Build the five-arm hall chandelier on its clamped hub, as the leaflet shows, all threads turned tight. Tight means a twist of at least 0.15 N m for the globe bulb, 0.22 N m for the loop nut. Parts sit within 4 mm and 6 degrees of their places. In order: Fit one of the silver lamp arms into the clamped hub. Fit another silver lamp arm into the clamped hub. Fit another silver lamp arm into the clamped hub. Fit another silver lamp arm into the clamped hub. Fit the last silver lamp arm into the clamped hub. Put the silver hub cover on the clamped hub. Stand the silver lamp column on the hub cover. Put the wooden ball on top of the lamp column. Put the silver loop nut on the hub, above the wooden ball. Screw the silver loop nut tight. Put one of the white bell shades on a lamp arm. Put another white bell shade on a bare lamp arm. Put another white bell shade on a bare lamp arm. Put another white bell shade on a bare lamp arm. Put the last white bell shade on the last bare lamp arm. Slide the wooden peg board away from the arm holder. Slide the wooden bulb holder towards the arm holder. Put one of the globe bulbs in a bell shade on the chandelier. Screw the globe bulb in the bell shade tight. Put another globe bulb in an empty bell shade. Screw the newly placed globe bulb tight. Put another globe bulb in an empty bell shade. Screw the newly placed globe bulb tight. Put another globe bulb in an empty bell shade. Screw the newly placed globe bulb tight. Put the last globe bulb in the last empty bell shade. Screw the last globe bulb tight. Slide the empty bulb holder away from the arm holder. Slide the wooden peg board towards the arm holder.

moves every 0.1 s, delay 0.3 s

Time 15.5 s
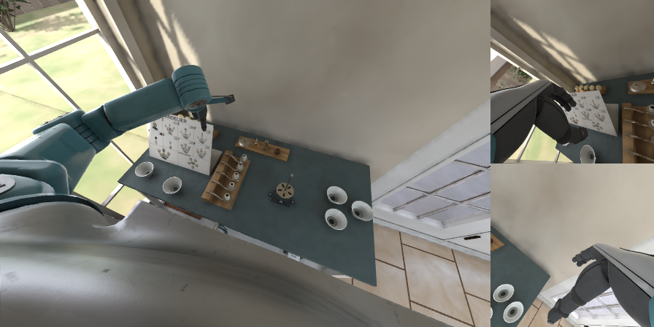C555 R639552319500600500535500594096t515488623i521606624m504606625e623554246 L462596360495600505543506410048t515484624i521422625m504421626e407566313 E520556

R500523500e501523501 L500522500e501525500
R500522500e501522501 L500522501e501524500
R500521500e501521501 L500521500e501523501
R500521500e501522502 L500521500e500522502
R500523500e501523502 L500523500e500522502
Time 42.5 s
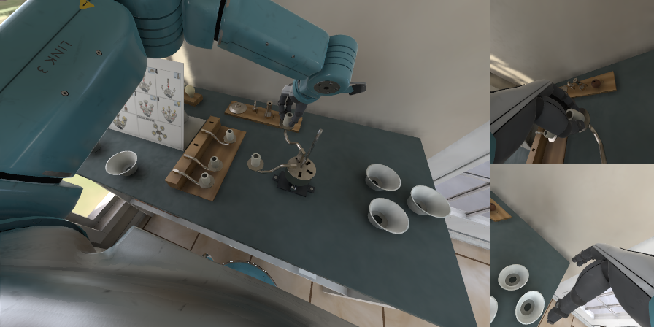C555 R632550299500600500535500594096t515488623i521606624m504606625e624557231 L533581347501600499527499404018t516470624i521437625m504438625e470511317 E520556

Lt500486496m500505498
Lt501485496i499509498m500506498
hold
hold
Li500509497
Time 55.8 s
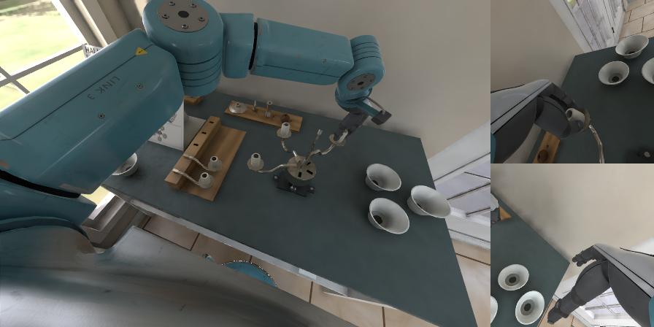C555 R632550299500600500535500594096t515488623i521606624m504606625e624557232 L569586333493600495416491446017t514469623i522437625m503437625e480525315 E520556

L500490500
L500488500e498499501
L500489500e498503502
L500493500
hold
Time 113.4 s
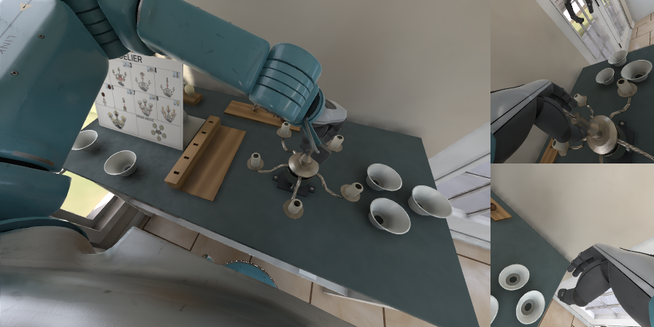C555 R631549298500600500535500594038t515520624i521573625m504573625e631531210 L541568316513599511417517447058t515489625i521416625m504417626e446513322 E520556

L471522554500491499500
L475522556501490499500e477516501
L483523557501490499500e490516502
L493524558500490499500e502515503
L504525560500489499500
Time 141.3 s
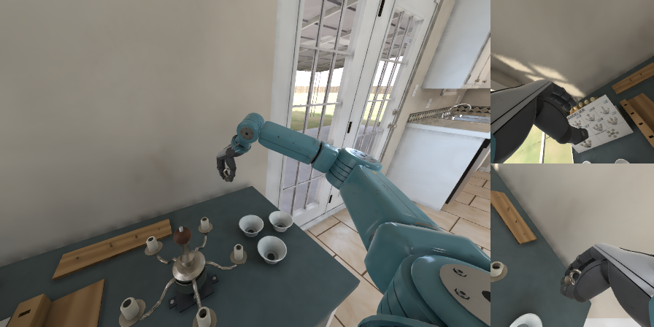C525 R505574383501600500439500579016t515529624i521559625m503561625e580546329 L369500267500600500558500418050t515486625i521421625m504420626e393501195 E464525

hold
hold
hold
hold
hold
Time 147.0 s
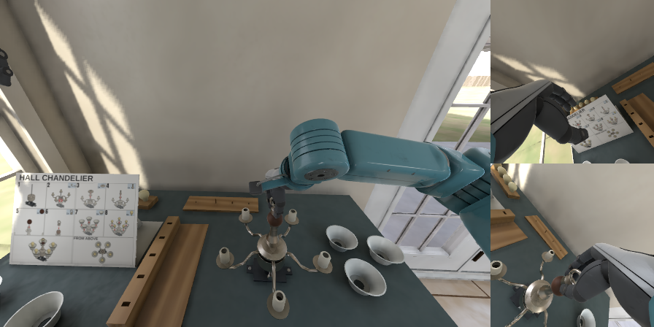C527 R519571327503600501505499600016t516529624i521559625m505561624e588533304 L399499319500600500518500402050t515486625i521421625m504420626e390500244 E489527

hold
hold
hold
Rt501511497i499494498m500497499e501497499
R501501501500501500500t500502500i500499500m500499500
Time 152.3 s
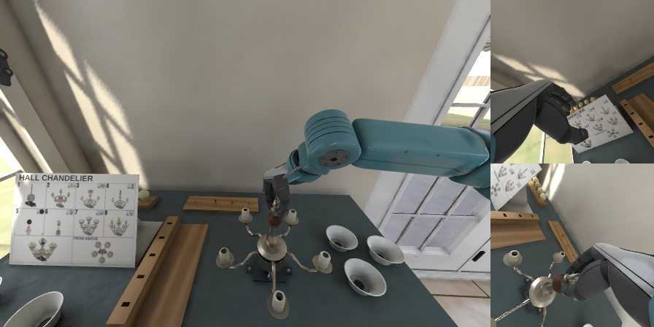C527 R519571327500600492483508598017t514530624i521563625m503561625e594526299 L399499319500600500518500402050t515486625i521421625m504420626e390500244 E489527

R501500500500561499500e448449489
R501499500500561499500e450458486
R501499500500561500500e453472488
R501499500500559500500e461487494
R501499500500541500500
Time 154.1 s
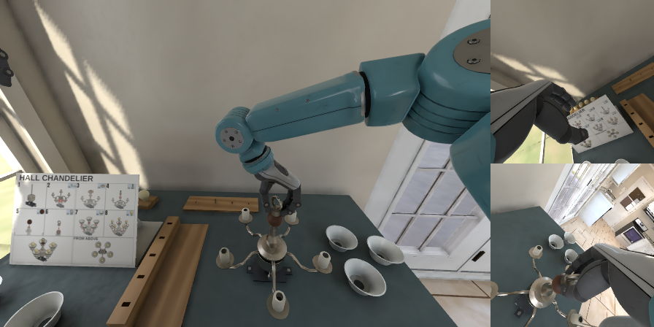C527 R519571327493600499598507517022t514527625i521565626m504564626e563502296 L399500319500600500518500402050t515486625i521421625m504420626e390500244 E489527

R499500500500442500500t500499500m500502500e547508493
R499500499500442500500
R499500499500442500500e550520492
R499500499499442500500
R500500499499442500500e541527492
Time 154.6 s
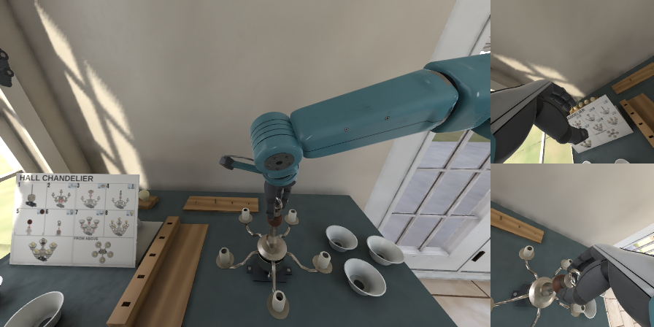C527 R519571327498600494532507595037t515521625i521572626m504573626e584504292 L399499319500600500518500402050t515486625i521421625m504420626e390500244 E489527

R500500499500444500500
R500500500500447501500
R500500500500449500500
R500500500500449500500e504539514
R501500500500448500500e495543519
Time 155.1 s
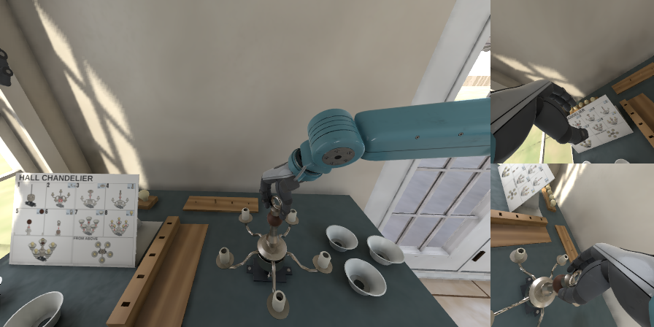C527 R519570326505600495435507575036t515521625i521572626m504573626e603517289 L399499319500600500518500402050t515486625i521421625m504420626e390500244 E489527

R502502500500445500500
R501501499500441500500
R500500499501440500500e466508522
R500500500501441500500
R500500500501441499500e456498519
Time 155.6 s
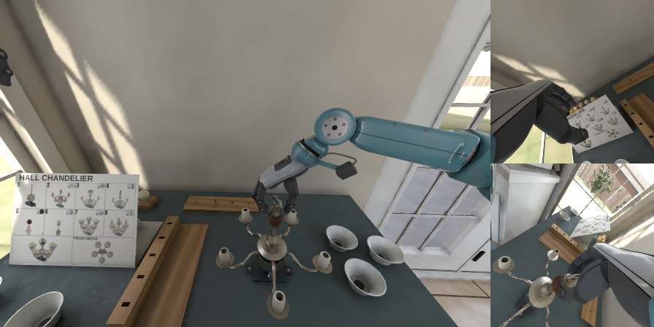C527 R519571326507600501403507479036t515521625i521572626m504573626e599534298 L399499319500600500518500402050t515486625i521421625m504420626e390500244 E489527

R500501500500441499500
R501500500501441499500e454492513
R501500500501452499500e466487506
R501499501501474499500
hold
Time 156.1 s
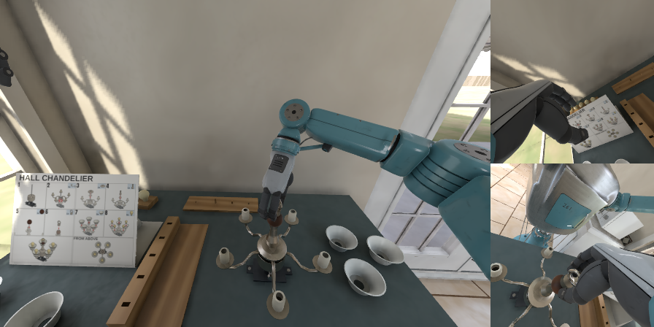C527 R519571326501600506472506404036t515521625i521572626m504573626e577534308 L399500319500600500518500402050t515486625i521421625m504420626e390500244 E489527

hold
R500500500
hold
hold
hold
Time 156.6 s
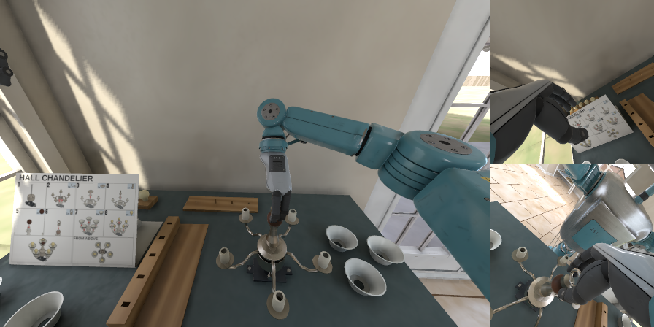C527 R519571326500600507495507400036t515521625i521572626m504573626e573531308 L399499319500600500518500402050t515486625i521421625m504420626e390500244 E489527

Rt500506500i500494500m500494500
hold
Rt500506500i500494500m500494500
Rt500506500i500493500m500494500
Rt500505500i500494500m500494500
Rt500500499i500493500m500494500
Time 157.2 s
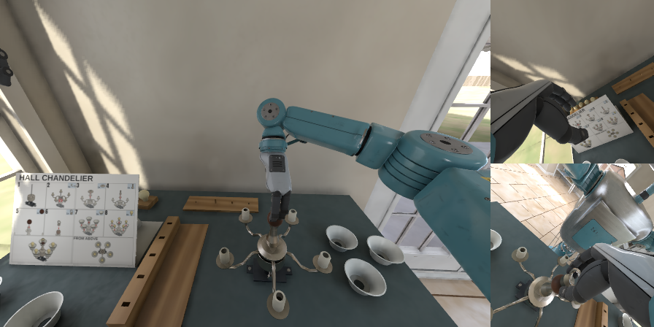C527 R519571326500600507494507400025t515526625i521567626m504567626e573531308 L399499319500600500518500402050t515486625i521421625m504420626e390500244 E489527

Ri500499499m500494499
R500501500500504500500t500503499i500496499m500499499
R499501500500524500500t501511498i500492498m500498499
R499500500500545500500t502518496i499488497m501497498e532499492
R500500500500557500500t503520495i499487496m501494498
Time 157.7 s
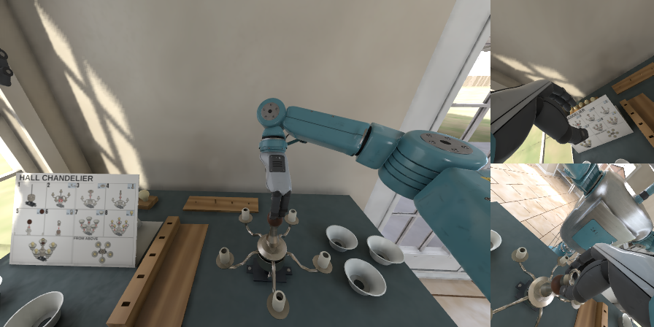C527 R519571326500600507492507401020t515527624i521563626m504561626e573532308 L399499319500600500518500402050t515486625i521421625m504420626e390500244 E489527

R500500500500560500500t504521494i499486495e546495482
R499500500500560500500m500494497
R499500500500560501500
R500500500500559501500e534488476 Le500501500
R500500500500557501500
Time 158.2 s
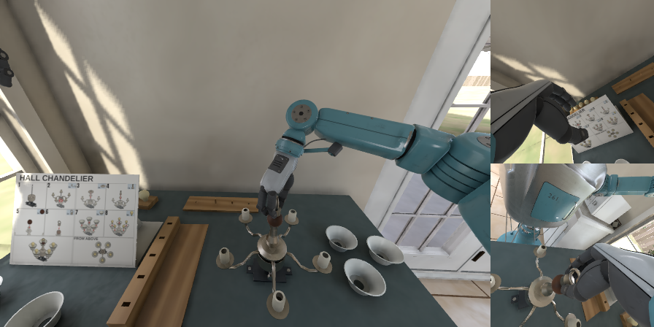C527 R519571326507600504414508450017t513529624i522562626m504561625e593530301 L399500319500600500518500402050t515486625i521421625m504420626e390500244 E489527

R500500500501554500500e516477480
R500500500501552500500
R500500500500550500500e498473489
R500500500500550501500
R500500499501551500500t506520494i498486495
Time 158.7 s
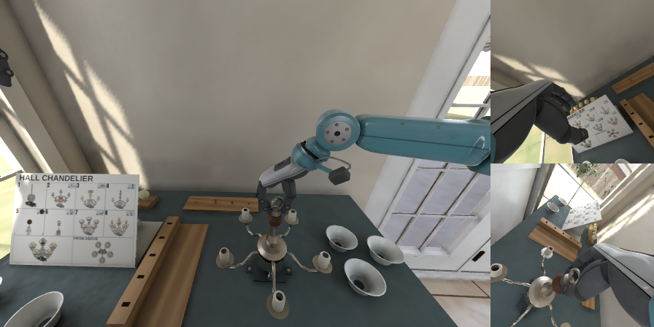C527 R519571326507600497412508547017t513529624i522562626m504561625e604521291 L399499319500600500518500402050t515486625i521421625m504420626e390500244 E489527

R500500500500555499500e469469503
R500500500500558499500
R500500500501560499500
R500500500501560499500e447477508
R500500500500560499500
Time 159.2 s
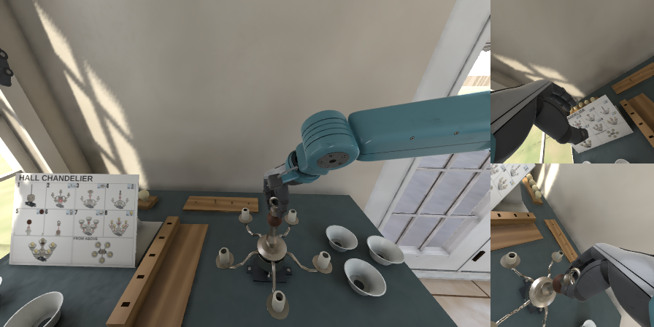C527 R519571327500600492488508599017t514530624i521562626m504561625e593507290 L399499319500600500518500402050t515486625i521421625m504420626e390500244 E489527

R500500500500561499500e448489506
R500500500500561499500
R500500500500560498500e456497503
R500500500500560499500
R500500500500555499500
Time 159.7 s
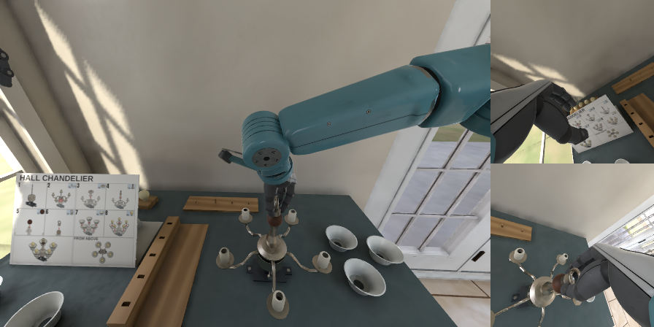C527 R519571327493600496582508556017t514529624i521562626m504561625e568500294 L399500319500600500518500402050t515486625i521421625m504420626e390500244 E489527

R500500500500534499500
hold
hold
hold
hold
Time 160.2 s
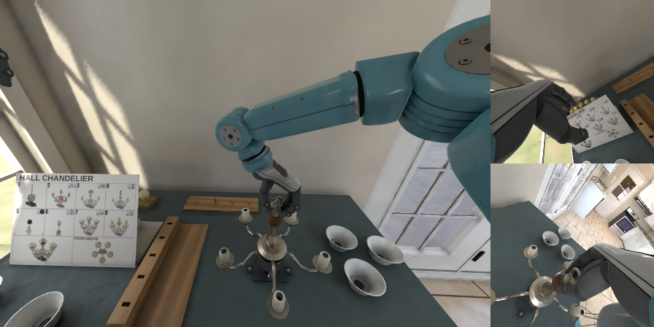C527 R519571327493600502599507486017t514529624i521562626m504561625e557502296 L399500319500600500518500402050t515486625i521421625m504420626e390500244 E489527

Rt504514496i500489496m500496499
R500500501500501500500t501504499i500497499m500499500
Rt500499500i500501500m500501500
R500500501499497500500t500499500i499501500m500501500
R500500501499477500500t500498500i500502500m500502500e505493495
R499500500500457500500t500498500i500502500m500503500
R499499500500447500500t501494500i500508500m500507500
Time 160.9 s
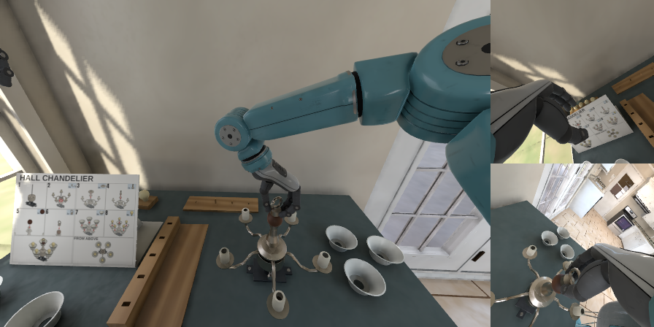C527 R519571327493600502599507486020t514528625i521564626m504562625e557502297 L399500319500600500518500402050t515486625i521421625m504420626e390500244 E489527

R500500500500445500500t501493500i500510499m501510500
R500500500500445500500t501495500i500507499m501507500e537498493
R499500500500445500500i500502499
R499500500500446500500m500501500
R499500500500446500500i500499500e546513494
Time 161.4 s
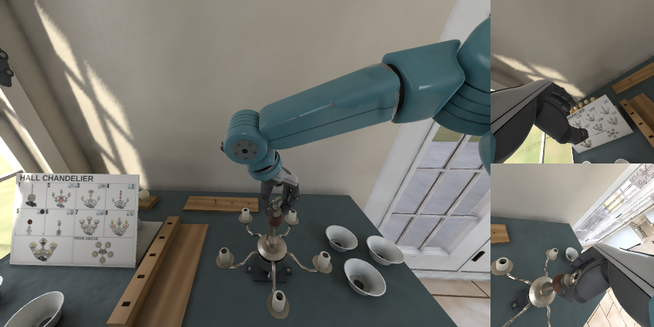C527 R519571327495600496578507562035t515522625i521572626m504571625e570499293 L399500319500600500518500402050t515486625i521421625m504420626e390500244 E489527

R500501499500445500500
R500500499500445500500t500501500
R500500499499447500500e539526494
R500500500499448500500
R500500500500449500500
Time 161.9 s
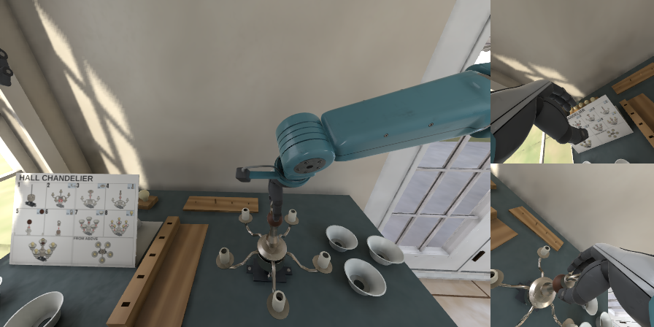C527 R519571326501600493489507599037t515520625i521573625m504573625e594507290 L399499319500600500518500402050t515486625i521421625m504420626e390500244 E489527

R500501500500449500500
R500500500500450500500
R501500500500450500500
R501501500501449500500
R500501499501446500500
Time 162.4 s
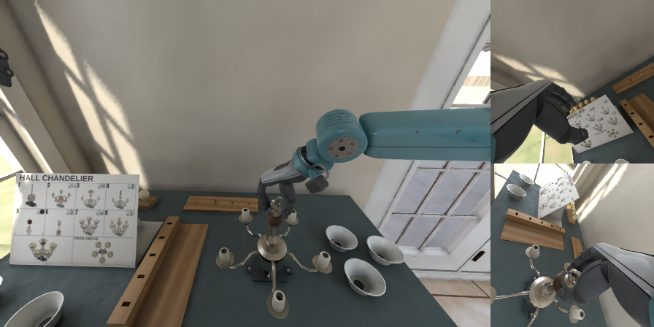C527 R519571326507600497410507543036t515521625i521573625m504573625e604521291 L399499319500600500518500402050t515486625i521421625m504420626e389500244 E489527

R500500499500445500500e473511521
R500500500500445499500
R500500500500445499500
R501500500500444500500e459504518
R501501500500444500500
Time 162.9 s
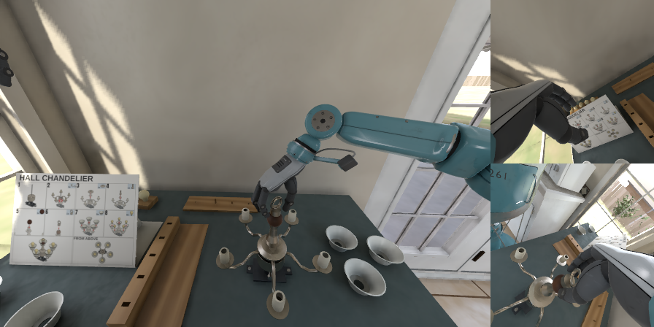C527 R519571326506600503414507450036t515521625i521573625m504573625e594529300 L399499319500600500518500402050t515486625i521421625m504420626e390500244 E489527

R501500500501445499500
R500501500501457499500e469499507
R500500501501478499500
hold
hold
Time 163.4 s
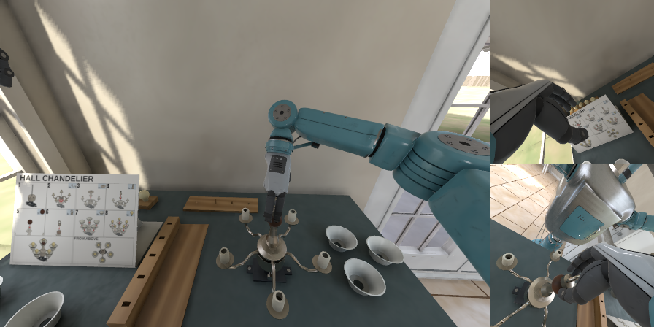C527 R519571326500600506484506401036t515521625i521573625m504573625e574531308 L399500319500600500518500402050t515486625i521421625m504420626e390500244 E489527

hold
hold
R500500500500501500500t500506500i500495500m500495500
R501500500
R501500500500501500500m500495500
Rt500505500i500495500m500495500
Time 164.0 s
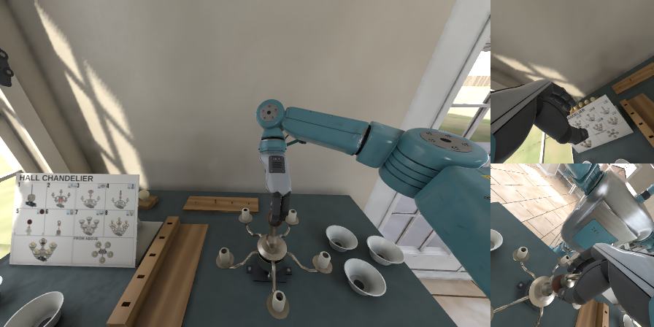C527 R519571327501600507495507400035t515522625i521572625m504572625e572530308 L399499319500600500518500402050t515486625i521421625m504420626e390500244 E489527

Rt500505500i500495500m500495500
Rt500505500m500495500
Rt500499500i500495500m500495500
R500500500500504500500t500503499i500499500m500499500
R500500500500524500500t501510497i500495498m500498498
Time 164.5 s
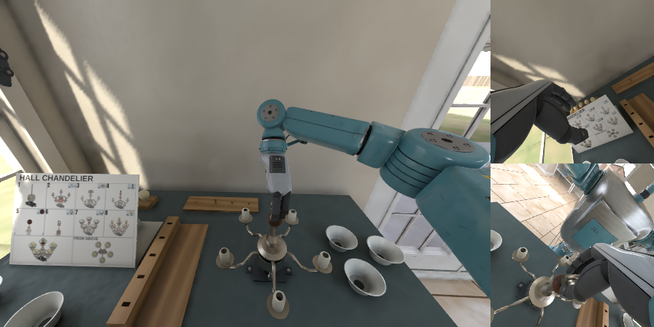C527 R520571327501600507494507400021t515529625i521565625m504564626e573530308 L399499319500600500518500402050t515486625i521421625m504420626e390500244 E489527

R500500500500545500500t501518495i500492497m500496498e534499491
R500500500500556500500t502521493i499489496m500494497
R499499500500559501500t502517495i499491497e544495483
R498499500501560501500t503517495i499490497m500492497
R499499501501560501500e541490477
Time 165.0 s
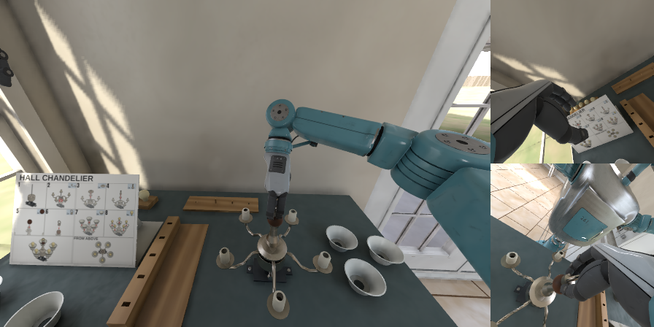C527 R520571326504600506453508412017t515531624i521563625m504564625e584530305 L399499319500600500518500402050t515486625i521421625m504420626e390500244 E489527

R499499502500559501500
R499499502500558501500t501517494e523482478
R499499502500555501500e515475479
R500499502501552500500
R500499502500551500500
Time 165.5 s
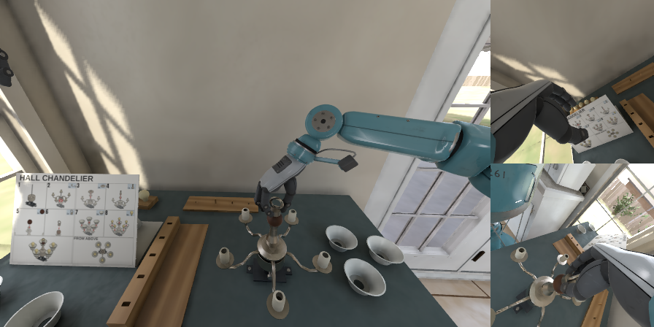C527 R519571326508600500400508500017t516531624i521563625m504563625e603525293 L399499319500600500518500402050t515486625i521421625m504420626e390500244 E489527

R500499502500550500500e490472493
R501499502500551500500
R501499502500555500500t500514496i499491497m501494498
R501499502500559500500t500516495i499490497e459469504
R502499502500561500500t500517494i499489496m501493497
